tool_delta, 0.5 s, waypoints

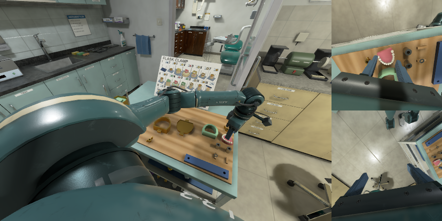R 428 190 -47, 0 100 0, -64 0 77, 110. L 315 450 356, 1 100 0, -76 0 -65, 50. Base. Head 50 40. Camera 516, 0 65 76, 100 0 0

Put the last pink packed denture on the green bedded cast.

R500500500 L497497508500500499518 B500500500
